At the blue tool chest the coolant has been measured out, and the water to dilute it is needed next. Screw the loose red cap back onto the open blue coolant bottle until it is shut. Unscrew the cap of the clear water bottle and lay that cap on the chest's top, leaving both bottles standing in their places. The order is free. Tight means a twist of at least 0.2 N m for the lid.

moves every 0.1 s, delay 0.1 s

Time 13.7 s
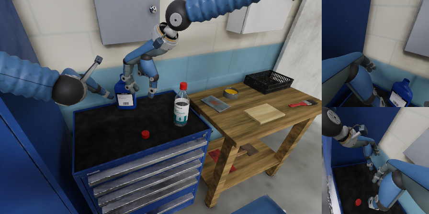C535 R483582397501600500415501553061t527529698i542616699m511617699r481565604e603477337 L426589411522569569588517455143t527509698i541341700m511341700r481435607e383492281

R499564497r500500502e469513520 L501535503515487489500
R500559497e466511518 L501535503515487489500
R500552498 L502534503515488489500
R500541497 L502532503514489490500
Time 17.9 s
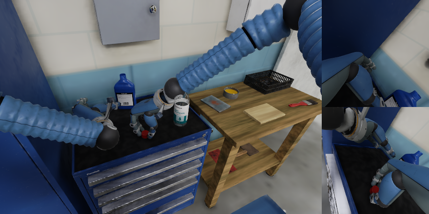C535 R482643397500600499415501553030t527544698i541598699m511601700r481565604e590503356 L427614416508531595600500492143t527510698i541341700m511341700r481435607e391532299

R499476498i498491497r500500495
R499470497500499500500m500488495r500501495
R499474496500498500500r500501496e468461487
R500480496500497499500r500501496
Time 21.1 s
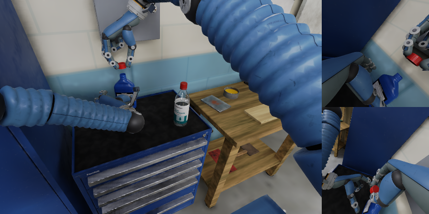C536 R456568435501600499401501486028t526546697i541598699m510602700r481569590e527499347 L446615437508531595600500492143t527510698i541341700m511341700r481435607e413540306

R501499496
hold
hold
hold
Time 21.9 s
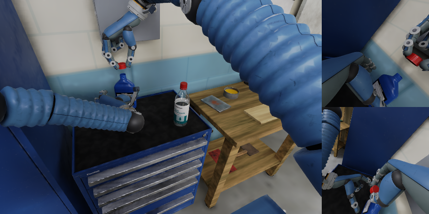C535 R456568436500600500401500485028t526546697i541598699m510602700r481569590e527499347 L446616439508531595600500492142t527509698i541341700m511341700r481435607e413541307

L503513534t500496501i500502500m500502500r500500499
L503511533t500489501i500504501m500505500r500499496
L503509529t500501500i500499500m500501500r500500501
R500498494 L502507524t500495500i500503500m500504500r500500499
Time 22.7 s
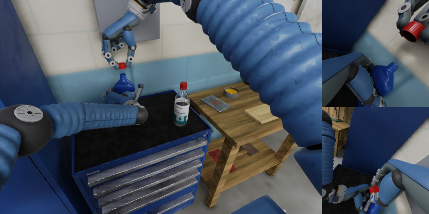C536 R456568436500600500401500485028t526545698i541598699m511601700r481569590e527498347 L448623459508531595600500491132t527503699i542345700m511347700r481435606e430557308

hold
hold
Lt500497500i500502500m500504500
Lt500489500i500510500m500512500
Lt500489500
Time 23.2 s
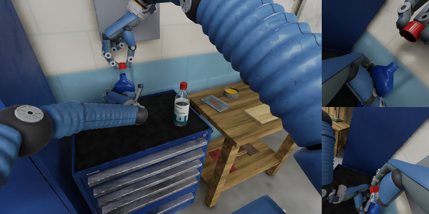C535 R456568436500600500401500485028t526545698i541598699m511601700r481569590e527499347 L448623459508531595600500492134t527505698i541346700m511345700r481435606e430557308

Lt500490500i500509500m500512500
L499498497t500503500i500509500m500512500
Lt500501500i500497500m500500499
Lt500490501i500498500m500501500r500500498
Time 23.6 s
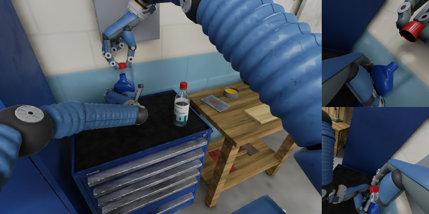C535 R456568436500600500401500485028t526545698i541598699m511601700r481569590e527499347 L448623459508531595600500492113t527497698i541358700m511359700r481435606e430557308

Lt500478500i500503500m500503499r500500495
Lt500473500i500510500m500510499
L499496498t500478500m500512499r500500495
L499493498t500478500i499511500m500514499r500500495
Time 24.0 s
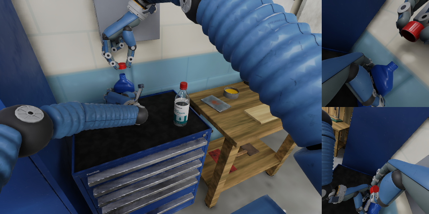C535 R456568436500600500401500485028t526545698i541598699m511601700r481569590e527499347 L448623458508531595600500491110t527492698i542357700m511357700r482435602e430557308

L499487497r500499495
L500480494t501478500r500499496
L504478482t504478500r500499496
L509481469r500499496
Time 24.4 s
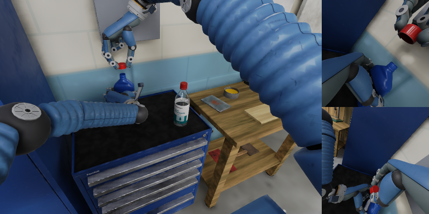C536 R456568436500600500401500485028t526545698i541598699m511601700r481569590e527498346 L448621458508531595600500492108t524492698i541358700m511358700r481434596e429555308

L513487456
L514492452r500498497
L514496454
L512501459
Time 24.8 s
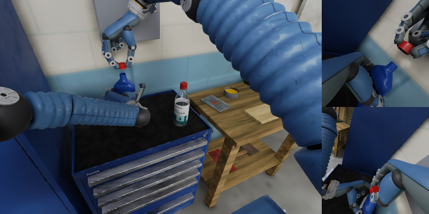C536 R456568436500600500401500485028t526545698i541598699m511601700r481569590e527498346 L452617445508531595600500491108t525492698i541358700m511358700r481433591e422545308

L509506471
L505510481
L502512491
L500512495t505478500r500499500
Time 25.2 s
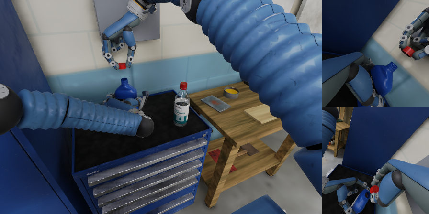C535 R456568436500600499401500485028t526545698i541598699m511601700r481569590e527499347 L456619434508531595600500491108t525492698i541358700m511358700r481432590e420543308

hold
L500501498
hold
hold
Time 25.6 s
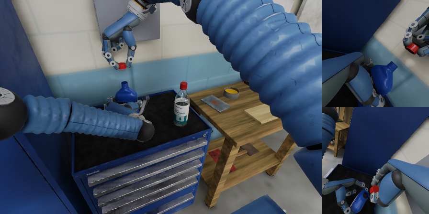C536 R456568436500600500401500485028t526545698i541598699m511601700r481569590e527498347 L456623433508530595600500492108t526492698i541358700m511358700r481431590e421546307

R501499494
hold
hold
hold
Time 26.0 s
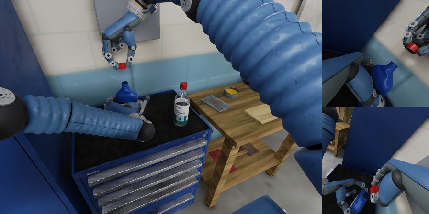C535 R456568436500600500401500485028t526545698i541598699m511601700r481569590e527498347 L456623434508531595600500492108t527492698i541358700m511359700r481431590e421546308

R500503494503500501500
R500509492506500501500
R501513490508500502500 L499497497
R501516488510500502500t503521495
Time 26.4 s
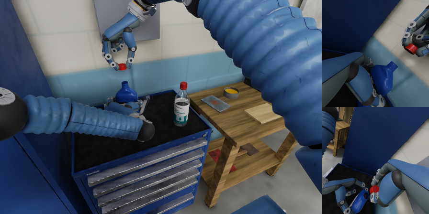C536 R456570435499600502401500486028t526545698i541598699m511601700r481569590e527494344 L456623434508531595600500492108t527492698i541358700m511359700r481431590e421546307

R503520487512500503500
R503524486514500503500e507475486
R504523486514500503500
R503520487513500503500
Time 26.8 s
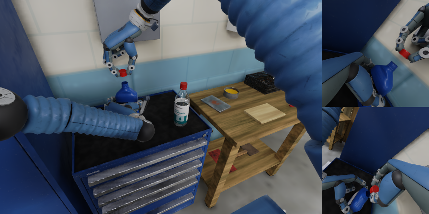C535 R457577433496599516401498486028t527545698i541598699m511601700r481569590e529480336 L456623434508531595600500492108t527492698i541358700m511359700r481431590e421546308

R502518489509500502500
R501517492
R500514496
R500509498
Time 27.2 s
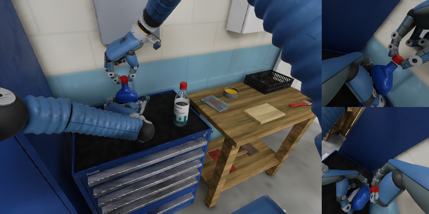C535 R457585430493596528401497486028t527545698i541598699m511601700r481569590e533473332 L456623434508531595600500492108t527492698i541358700m511359700r481431590e421546308

R499504501
R499500502
R498500504
R497500505498500500500
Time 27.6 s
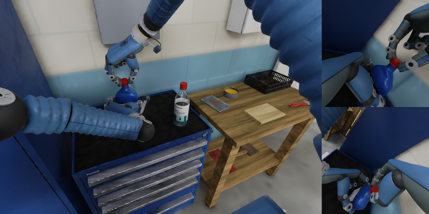C535 R457588431493596528401497486028t527545698i541598699m511601700r481569590e532474333 L456623434508531595600500492108t527492698i541358700m511359700r481431590e421546308

R497499506491500498500
R497499507485500496500 L500497498500500500500
R497501507481500495500 Lt501478500
R497503505482500495500
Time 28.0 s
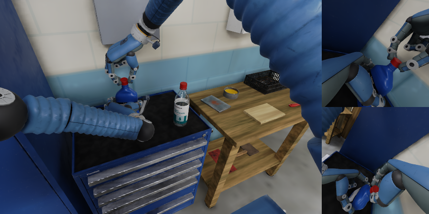C535 R457587433494597522401497486028t527545698i541598699m511601700r481569590e529481337 L456623434508531595600500492108t527492698i541358700m511359700r481431590e421546308

R499502501485500496500
L500497497
hold
Rt500521495i499491498m500487495
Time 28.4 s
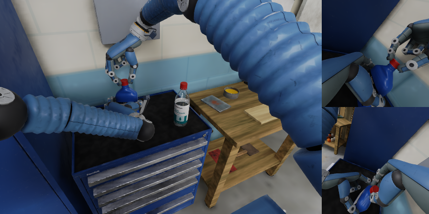C536 R457589434500600500401500485028t527545698i541598699m511601700r481569590e526499346 L456623433508531595600500492108t527492698i541358700m511359700r481431590e421546307

hold
hold
R500499498
hold
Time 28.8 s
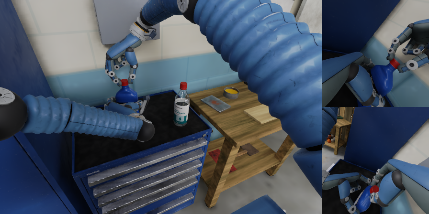C535 R456589434500600500401500486028t527545698i542598700m511601700r481569590e526498346 L456623433508531595600500492108t526492698i541358700m511359700r481431590e421546308

R501499498
R501498498
hold
hold
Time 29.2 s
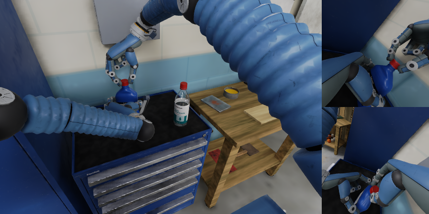C535 R457589434500600500401500486028t526545698i542597700m511601700r481569590e526499346 L456623434508531595600500492108t526492698i541358700m511359700r481431590e421546308

hold
R500500496
R500503496
R500505496
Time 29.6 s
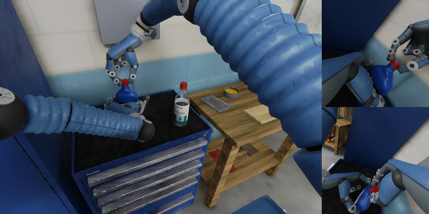C535 R457589434500600500401500486028t526545698i542597700m511601700r481569590e526499346 L456623434508531595600500492108t526492698i541358700m511359700r481431590e421546308

R499506497500502500500
R499504498500512500500e500501501
R499502497500523500500e498481489 Le501510500
R499502497500535500500
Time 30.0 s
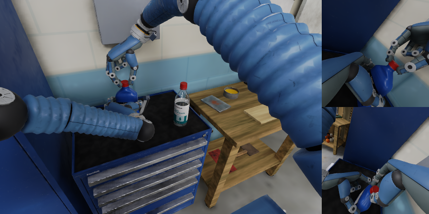C535 R457591434500600500401500489028t526545698i542597699m511601700r481569590e526498346 L456623434508531595600500492108t526492698i541358700m511359700r481431590e421546308

R499502497501542500500
R500502497501547499500
R500502497501549499500e462476457
R501502497501548499500t503522494i499493498
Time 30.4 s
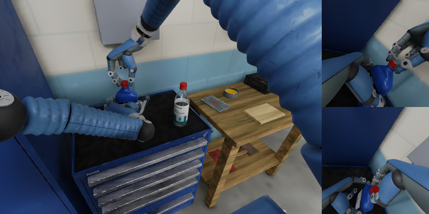C535 R456591434499600499404499528028t525544698i542597699m511601700r481569590e521481333 L456623434508531595600500492108t526492698i541358700m510359700r481431590e420547308

R501502497501546499500
R501502497501541498500e441514459
R501502497500534498500e452519470
R501502497500528498500e471515484
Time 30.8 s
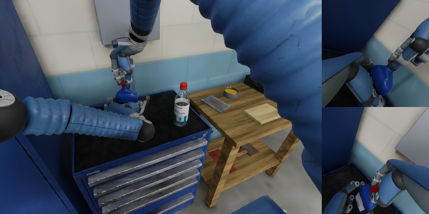C535 R456591435498600499435499576028t526545698i542597700m511601700r481569590e505476316 L456623434508531595600500491108t526492698i541358700m511359700r481431590e420547308

R501502498500520498500e484512495
hold
R501502498500504499500
hold
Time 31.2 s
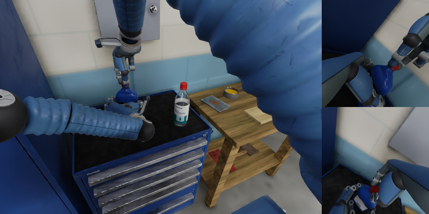C535 R457591435499600500464499593028t526545698i542597700m511601700r481569590e499477309 L456623434508531595600500492108t526492698i541358700m511359700r481431590e421547308

hold
hold
Rt502511498i499496499m499494498
R501502496t499500500i500499500m500499500
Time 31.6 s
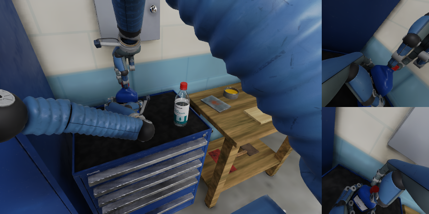C535 R457591435499600500465499594028t526545698i542597700m511601700r481569590e499477309 L456623434508531595600500492108t526492698i541358700m511359700r481431590e421547308

R501502496499499499500t500498500i500501500m500501500
R501502496499497499500t500498500i500503500m500503500
R501502497499487499500t500497500i500504500m500504500
R501501497500476500500t500493500i500511500m500509500r500498504e548495544
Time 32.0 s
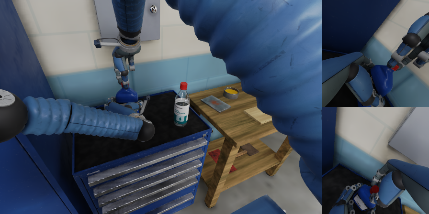C535 R457591435500600500464500593032t526542698i543599700m511602700r481569590e499477310 L456623434508531595600500492108t526492698i541358700m511359700r481431590e421547308

R501498499500466501500i499513499m500510499r500498508
R502496499500461501500t500498500i499509500m500506500r500498508
R501495500500458502500m500501500r500499509
R500496499499457502500i500499500r500498508e546531556
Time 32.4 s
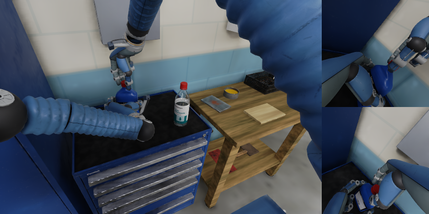C535 R457592434502600500434501575051t526536698i542612699m511613699r481567597e518473323 L456623434508531595600500492108t526492698i541358700m511359700r481431590e420547308

R500497499499456502500i500499500r500498507e530543552
R500497499499456502500
R501498498499457502500e504563544
R501498498499460502500
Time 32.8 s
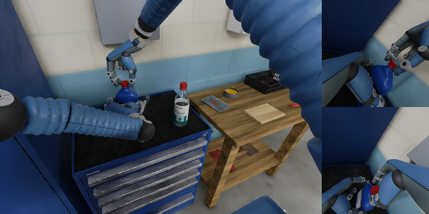C535 R456592434502600500405501530049t526537698i542612700m511612700r482564606e530481338 L456623434508531595600500492108t526492698i541358700m511359700r481431590e420547308

R501498497499471501500
hold
hold
R501498497500500501500
